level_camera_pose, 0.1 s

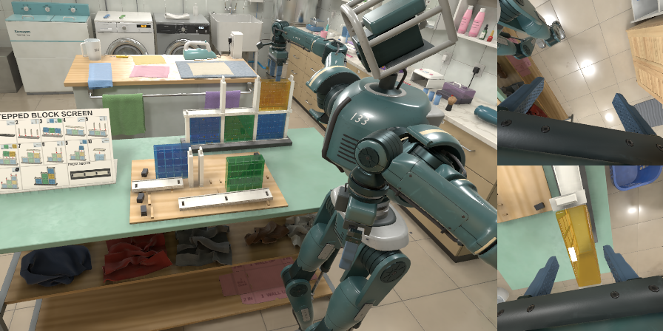R 159 503 1593, 0 100 0, -27 0 96, 72. L 235 482 506, 0 100 1, -35 1 -94, 110. Base. Camera 855, 4 53 85, 100 -7 0
R540626648500600500473500596072 L559620377500600501465501406110 B500500500

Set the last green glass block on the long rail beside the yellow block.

R539623645500600500473500596072
